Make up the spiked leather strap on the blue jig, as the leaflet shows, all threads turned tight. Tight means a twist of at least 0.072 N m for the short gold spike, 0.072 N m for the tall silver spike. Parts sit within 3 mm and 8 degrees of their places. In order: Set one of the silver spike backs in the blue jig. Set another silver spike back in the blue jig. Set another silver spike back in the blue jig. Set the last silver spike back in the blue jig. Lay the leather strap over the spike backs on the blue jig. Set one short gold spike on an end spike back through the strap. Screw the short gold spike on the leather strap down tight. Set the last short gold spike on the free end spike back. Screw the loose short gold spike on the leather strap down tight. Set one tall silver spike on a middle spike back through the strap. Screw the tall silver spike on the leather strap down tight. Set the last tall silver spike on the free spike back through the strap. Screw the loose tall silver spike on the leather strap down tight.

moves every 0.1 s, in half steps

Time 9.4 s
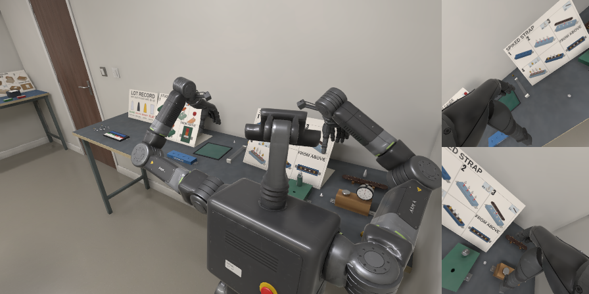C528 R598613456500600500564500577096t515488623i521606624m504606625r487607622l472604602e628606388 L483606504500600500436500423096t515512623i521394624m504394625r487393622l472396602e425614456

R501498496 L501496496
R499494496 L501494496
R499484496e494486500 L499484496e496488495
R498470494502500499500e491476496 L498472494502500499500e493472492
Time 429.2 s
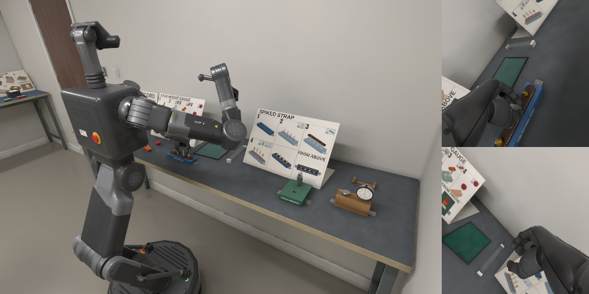C528 R504601547499600500536500593024t515527624i524566625m507566625r490540566l479539559e506600463 L438667556499600501405499469006t516464624i524443625m506443625r490459557l478459552e366581598

L498498498498604498500
L498498498498590498500r499499499
L500498498498570500500
L498498498498540500500
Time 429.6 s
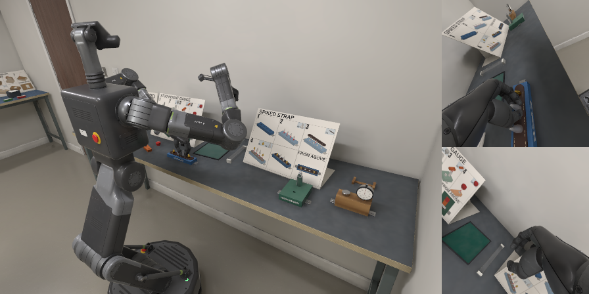C528 R504601547499600500536500593024t515527624i524566625m507566625r490540566l479539559e506600463 L438667556499600501404499529006t516464624i524443625m506443625r490458556l478458551e369565598

L497498497498516500500t498493498i499502499r500499500
L497498497t498494499i499501500m500503499
Lt498493498i499502499m500504498
Lt499492497
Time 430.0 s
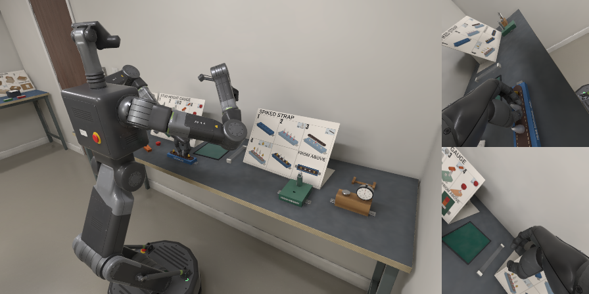C528 R504601547499600500536500593024t515527624i524566625m507566625r490540566l479539559e506600463 L438666556499600500407499536007t515464624i523443625m506443625r490457556l478458551e371563596

Lt499496498i500501499m500502499
Lt500501500i500500501m500501500
L498498498500498500500i500499500m500499500
Lt500501500i500498500m500498500
L498498498500492500500t500502500i500497500m500497500
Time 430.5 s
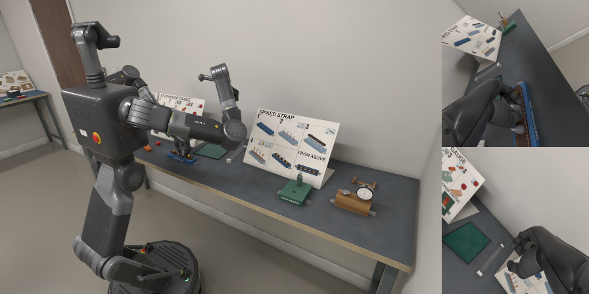C528 R504601547499600500536500593024t515527624i524566625m507566625r490540566l479539559e506600463 L438667556499600500406499535010t515466624i523442625m506442625r490457556l478458551e371563597

L498496500500482498500t500503500i500496500m500497500
L498496500502466498500t500506500i500495500m500494500r500501502l501502502
L498498500502446500500t500504500i500496500r500502506l501503503e467560516
L498498498500426500500r500501505l500502505
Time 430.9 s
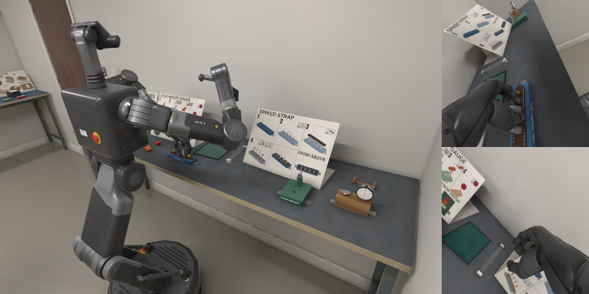C528 R504601547499600500536500593024t515527624i524566625m507566625r490540566l479539559e506600463 L438666556499600500401499515020t515472624i523437625m506436625r490459559l479460553e365570599

L498496500500408500500i500498500r500501503l500501504e491584498
L498496500502396498500r500500502e515580486
L500498500502392498500r500500502l501500502
L500498498502392500500r500500502e555570463
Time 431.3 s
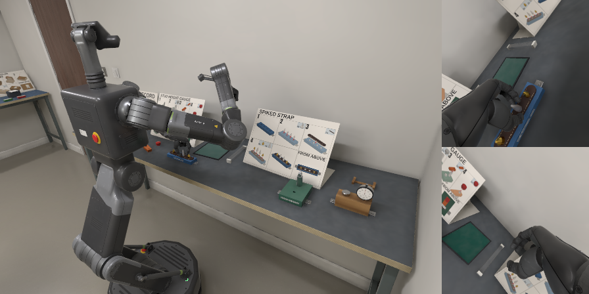C528 R504601547499600500536500593024t515527624i524566625m507566625r490540566l479539559e506600463 L438666556500600500413500452022t515472624i523435625m506435625r490459563l478461557e367586597

L500500500502392500500r500500502l501500502
L498498500502392500500r500500502l500500502e565562449
L498500498502392500500
L498498498500402500500r500501501e552554446
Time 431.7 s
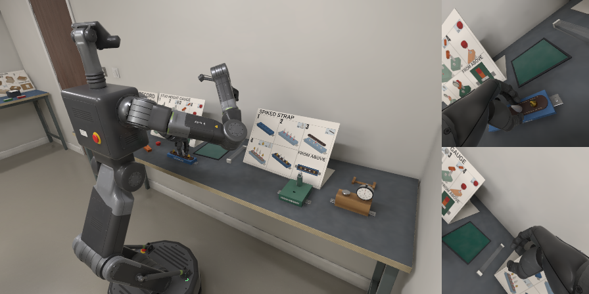C528 R504601547499600500536500593024t515527624i524566625m507566625r490540566l479539559e506600463 L438666556501600500466500406022t515472624i523435625m506435625r490459565l479461559e378598589

L498498498500418502500
L498498498500444502500
hold
L498500498502492500500
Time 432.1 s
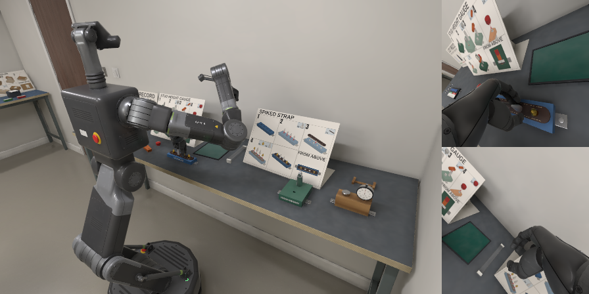C528 R504601547499600500536500593024t515527624i524566625m507566625r490540566l479539559e506600463 L438666556500600500507500400022t515472624i523435625m506435625r490460566l479461560e383605582

L498498500
hold
Lt500497500i500501500m501502500
Lt500495500i500503500m501504500
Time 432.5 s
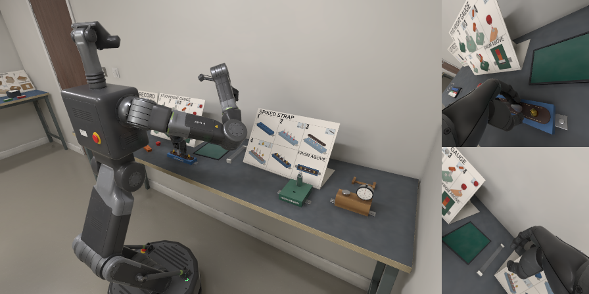C528 R504601547499600500536500593024t515527624i524566625m507566625r490540566l479539559e506600463 L438666556500600501507501400020t515471624i523435625m506436625r490460566l479461560e383605582

Lt500495500m500504500
Lt500495500i500503500m500504500
Lt500495500i500504500m500504500
Lt500496500m500504500
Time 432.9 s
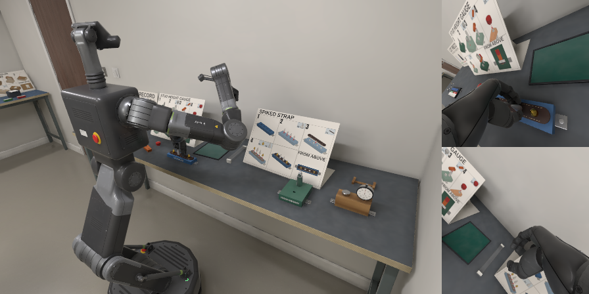C528 R504601547499600500536500593024t515527624i524566625m507566625r490540566l479539559e506600463 L438666556500600501507501400011t515466625i523439625m507440625r490460566l479461560e383605582

Lt501500500i500504500m500502500
Lt500501500i500504501m500499500
Li500504500
Lt500495498i500500499m500502499
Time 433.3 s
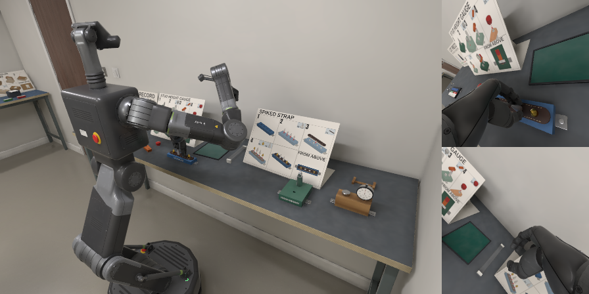C528 R504601547499600500536500593024t515527624i524566625m507566625r490540566l479539559e506600463 L438666556500600501507501400010t515467625i524443626m507440625r490460566l479461560e383605582

Lt501491497i499501498m500505498r500499498l500499498
Lt501492498m500504499r500500497l501500497
L498498498500502500500t500495499r500500497l501500497
L498498500500512500500t500494499i500503500r500500497l501500498
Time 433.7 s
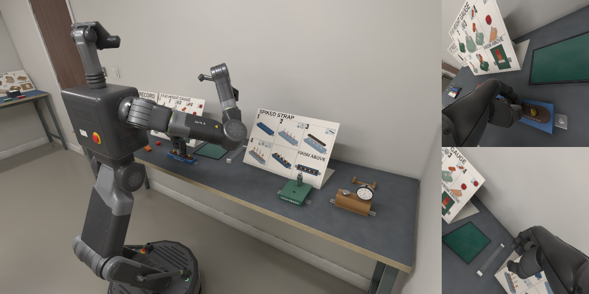C528 R504601547499600500536500593024t515527624i524566625m507566625r490540566l479539559e506600463 L438666556500600501506501400008t515465624i523441625m507441625r490460563l479461557e383605582

L498500500500526500500t500493498i500503499m499504498r500500497l500500498
L498500500500546500500r500500497l500500498e485470526
L498500498500564500500r500499497l500499498
L496500501498586500500
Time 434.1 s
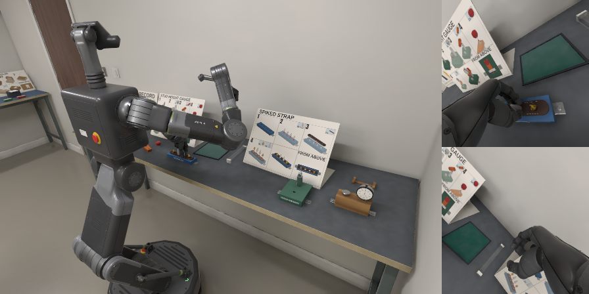C528 R504601547499600500536500593024t515527624i524566625m507566625r490540566l479539559e506600463 L439666556500600501472501404007t515464624i524442625m506442625r490459559l479460554e380601586

L496500501498598500500e450442552
L496500499498606500500m500504499r500499499l500499499
L498500498500608500500t500491498r500499498l500499498e441432548
L498500498500608500500t500490497i499503499m500505498
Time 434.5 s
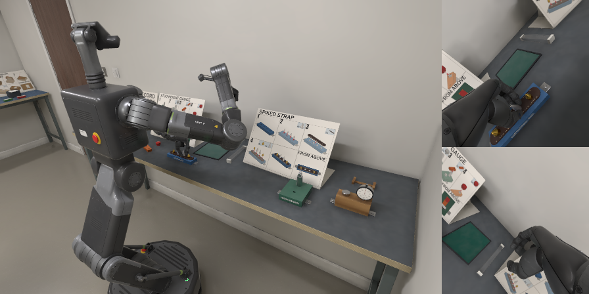C528 R504601547499600500536500593024t515527624i524566625m507566625r490540566l479539559e506600463 L438666556499600501417500445007t515464624i524442624m506442625r490458557l478459552e370589595

L498500498498608498500r499499498e453426531
L498500498498608498500l500499499
L498498498498606500500e503408505
L498498498498590500500
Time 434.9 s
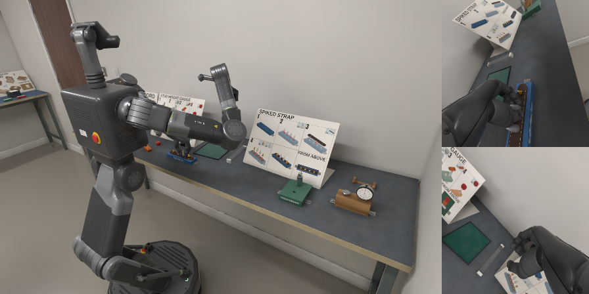C528 R504601547499600500536500593024t515527624i524566625m507566625r490540566l479539559e506600463 L438666556499600501401499512007t515464624i523442624m506442625r490458556l478458551e364574599

L498498498498568500500
L498498498498540498500
hold
hold
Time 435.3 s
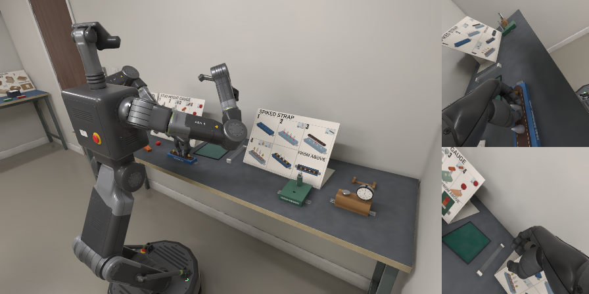C528 R504601547499600500536500593024t515527624i524566625m507566625r490540566l479539559e506600463 L438666556500600500407500536007t515464624i523442624m506442625r490458556l478458551e369564597

hold
Lt500495499i500501500m500503499
L500500498500498500500t500501500i500501500m500501500
Li500499500m500499500
L498500498500496500500t500501500i500498500m500498500
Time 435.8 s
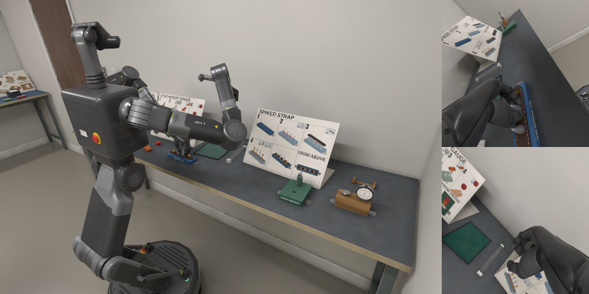C528 R504601547499600500536500593024t515527624i524566625m507566625r490540566l479539559e506600463 L438666556500600500406500535009t515466625i523442625m506442625r490458556l478458551e370564597

L498498498500488500500t500501500i500497500m500497500
L498496498500478500500t500502500i500496500m500497500e480526511
L498496498500458500500t500506499i500495500m500495500r500500503l501502502e472548512
L498496500502438500500r500501504l500501503
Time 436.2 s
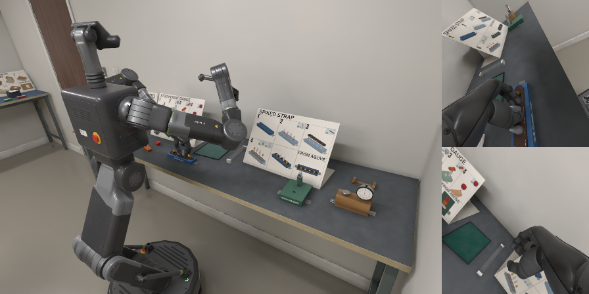C528 R504601547499600500536500593024t515527624i524566625m507566625r490540566l479539559e506600463 L438666555499600500402499521016t515469625i523438625m506438625r490458557l478458552e366569599

L498498500500418498500t500503500i500497501r501503504l501502505e475586506
L498496500502406498500r500501505l500501503
L498496500502398498500r500501505e524578480
L500498498502398500500r500500504l500500502
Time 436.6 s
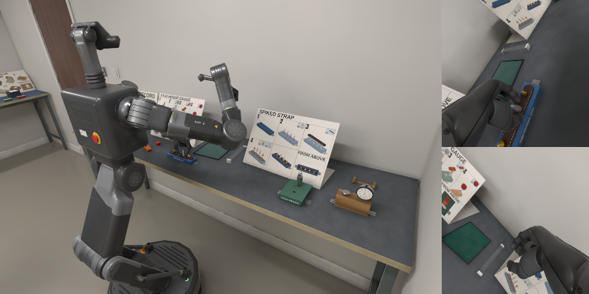C528 R504601547499600500536500593024t515527624i524566625m507566625r490540566l479539559e506600463 L438666556500600500407500462022t515472625i523435626m506435625r490460563l478460556e364585598

L500498500502398500500e557560463
L500500500500398500500r500500502
L498498500502396500500r500500501l500500502e561560450
L498498498502400500500
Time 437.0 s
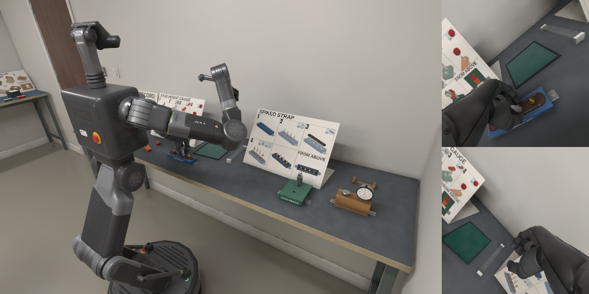C528 R504601547499600500536500593024t515527624i524566625m507566625r490540566l479539559e506600463 L438666556500600499453500412022t515472625i523435626m506435625r490460566l478460558e375597591

L498498498502414500500
L498500498500434502500l501501501e532536460
L498500498500462502500
hold
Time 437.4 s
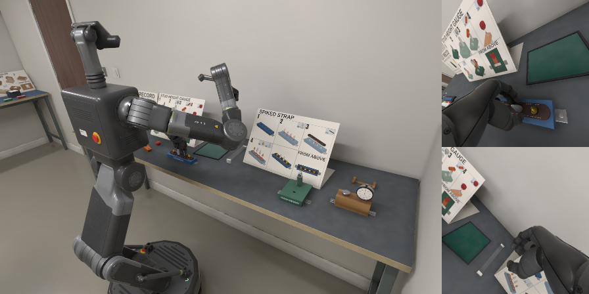C528 R504601547499600500536500593024t515527624i524566625m507566625r490540566l479539559e506600463 L438666556500600500497500400022t515472625i523435626m506435625r490460566l479461560e381605583

hold
hold
Lt500496500i500503500m500502500
Lt500494500i500505500m500504500
Li500506500
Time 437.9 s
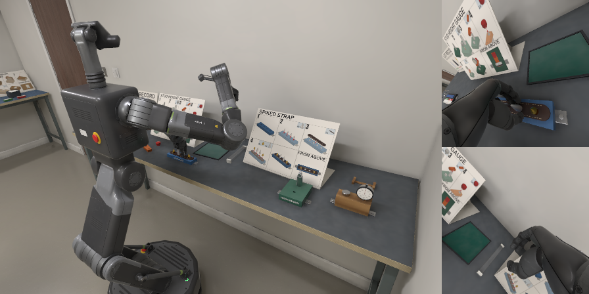C528 R504601547499600500536500593024t515527624i524566625m507566625r490540566l479539559e506600463 L438666556500600500498500400017t515469625i523437626m506437625r490460566l479461560e381605583

Lt500495500i500506500m500504500
Lt500495500i500506500m500504500
Lt500495500i500506500m500504501
Lt500500499i500501499m500504500
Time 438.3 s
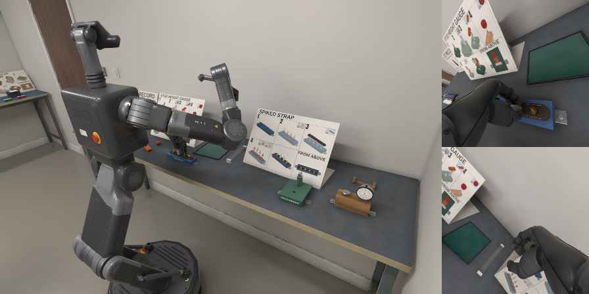C528 R504601547499600500536500593024t515527624i524566625m507566625r490540566l479539559e506600463 L438666556500600500498500400008t515465625i524443626m506441626r490460566l479461560e381605583

Lt501495498i500503498m500501499
Lt501491497i499505498m500502498r500500498l500500498
Lt501488497i499506498m500502498r500500497l501500497
Lt501490497m500503498r500500497
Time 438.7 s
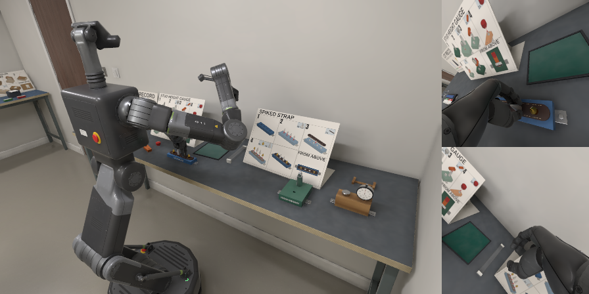C528 R504601547499600500536500593024t515527624i524566625m507566625r490540566l479539559e506600463 L438666556500600500498500400007t515464624i524443626m506441625r490460564l479461558e381605583

L498498500500510500500m500504498r500500497l501499497
L498498500500526500500r500500497
L498498500500546500500r500500497l500500498
L498498500500562498500t501490497i499506498r500500497l500500498e475462534
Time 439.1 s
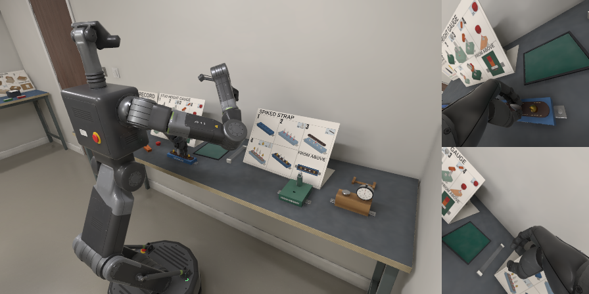C528 R504601547499600500536500593024t515527624i524566625m507566625r490540566l479539559e506600463 L439666556499600500482500402006t515464624i524443625m506442625r490460561l479460555e380603585

L496498501500580498500
L496500499500594500500r500499497l500499498e453442549
L498500498500602500500l500499498
L498498498500602500500e444438543
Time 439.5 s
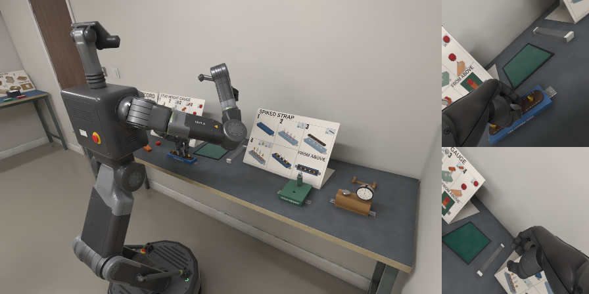C528 R504601547499600500536500593024t515527624i524566625m507566625r490540566l479539559e506600463 L438667556500600501431500428006t515464624i525444625m506442624r490460558l479460552e371593594

L498498498498604500500r499499499l500499499
L498498498498604500500l500499499e457424530
L498498498498604500500
L498498498498600500500r500498499e509406504
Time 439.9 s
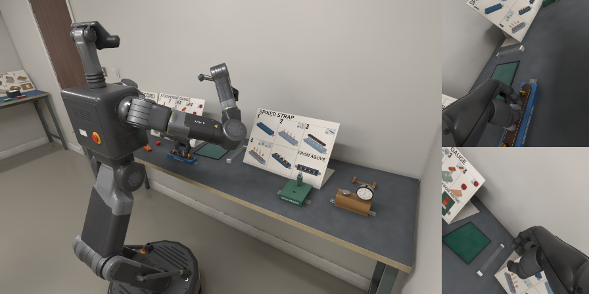C528 R504601547499600500536500593024t515527624i524566625m507566625r490540566l479539559e506600463 L438667556499600501401499489006t515464624i525444625m506442624r490459557l478458551e363579599

L498498498498584498500
L498498498498566498500
L498498498498538498500
Lt501492498i498504499m500502499
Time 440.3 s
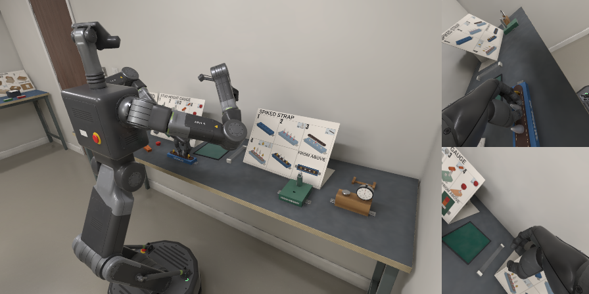C528 R504601547499600500536500593024t515527624i524566625m507566625r490540566l479539559e506600463 L438667556500600500406500535006t515464624i525444625m506442624r490457556l478458551e369565597

L498498498500502500500m500503499
Lr500500501l500500501
hold
Lt501496499i500502499m500501499
Lt500500499i501500500m500500499r500500499l500500499
Lt500501500i500499500m500499500
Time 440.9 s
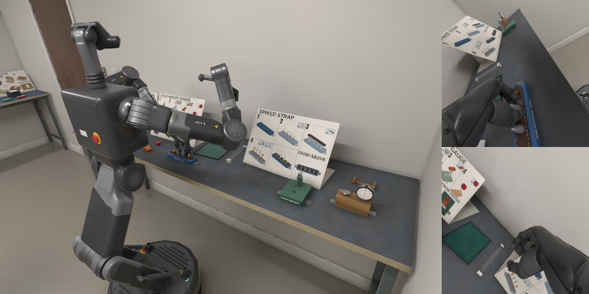C528 R504601547499600500536500593024t515527624i524566625m507566625r490540566l479539559e506600463 L438667556499600500407499535008t515465624i524443626m506441624r490457556l478458551e369564597

L498498498500498500500t500501500i500498500m500498500
L498498498500492500500t500502500i499497500m500497500
L498496498500484500500t500502500i500497500m500497500
L498496498500468500500t500506500i500493500m500494501r500500503l500500502
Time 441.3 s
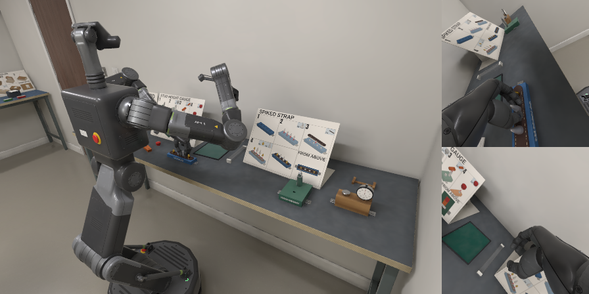C528 R504601547499600500536500593024t515527624i524566625m507566625r490540566l479539559e506600463 L438666555499600500404499529014t514468624i524440626m506438624r490457556l478458551e368566598

L498496500500448500500m500496501r500501504l500501504e464564514
L496498501500428498500r500502507l501502506e467580509
L498498500502412498500t501501500l501501503
L498498500502402498500r500499503e511586485
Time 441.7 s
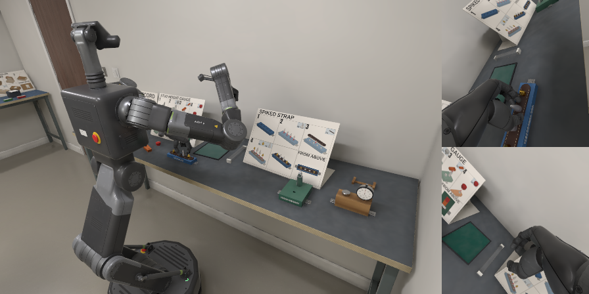C528 R504601547499600500536500593024t515527624i524566625m507566625r490540566l479539559e506600463 L438666556500600500402500479022t515472624i524435626m506435625r490459563l478460556e362580600

L500498498502396500500r500500502l500500502
L500498500502396500500r500500502e552568466
L500498498500398500500
L500498500502398500500r500501501l501500501e561558452
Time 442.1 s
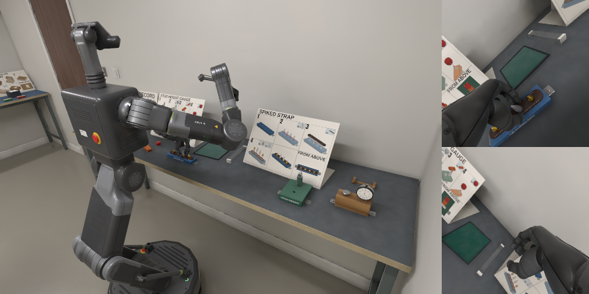C528 R504601547499600500536500593024t515527624i524566625m507566625r490540566l479539559e506600463 L438666556500600499438500422022t515472625i524435626m506435625r490459565l478460558e370594594

L498498498502396500500r500501501
L498498498502406500500l500500501e552552448
L498500498500422500500l500501501
L498500498500448502500
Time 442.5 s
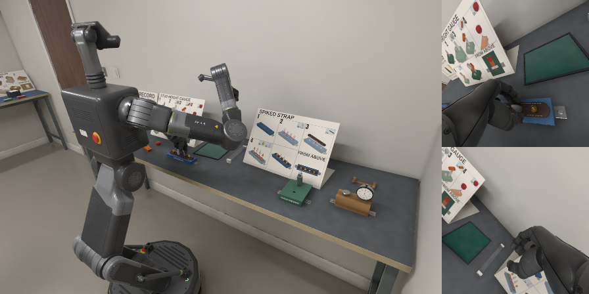C528 R504601547499600500536500593024t515527624i524566625m507566625r490540566l479539559e506600463 L439666556501600500492500400022t515472625i524435626m506435625r490460566l478461559e379604585

hold
L498498498
L498498500502500500500
hold
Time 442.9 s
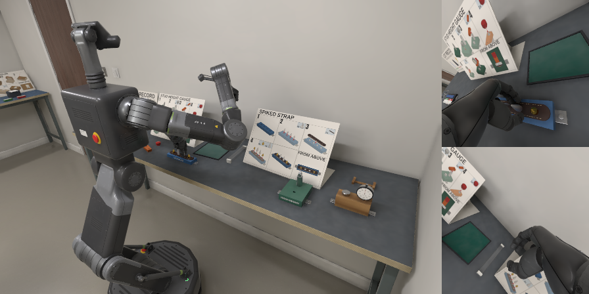C528 R504601547499600500536500593024t515527624i524566625m507566625r490540566l479539559e506600463 L438666556500600501498501400022t515472625i524435626m506435625r490460566l479461559e381606583

hold
Lt500497500i500504500m500503500
Lt500495500i500506500m500505500
Lt500495500i500506500
Lt500495500i500506500m500505500
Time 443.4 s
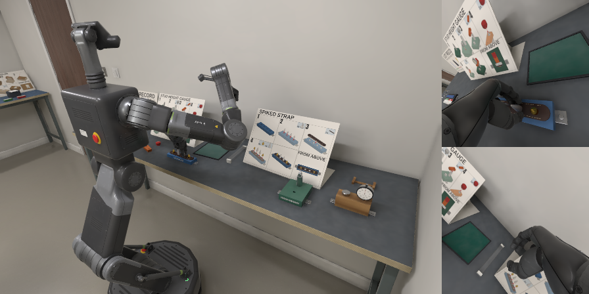C528 R504601547499600500536500593024t515527624i524566625m507566625r490540566l479539559e506600463 L438666556500600501498501400014t515468625i524440626m506439625r490460566l479461559e381606583

Lt500495500i500506500m500505500
Lt500495500i500507500m500505500
Lt500498499i499503499m500501499
Lt500494498i499503498m500502498r500500499
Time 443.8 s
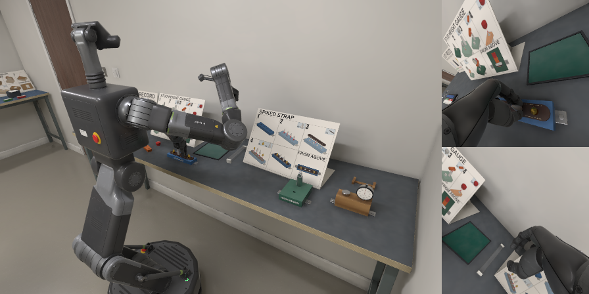C528 R504601547499600500536500593024t515527624i524566625m507566625r490540566l479539559e506600463 L438666556500600501498501400008t515466625i525444627m506442626r490460566l479461559e381606583

Lt501489496i498505497m500504497r500500497l501500497
hold
Lr500500497
L498498500500510500500i499506498r500500497l501500497
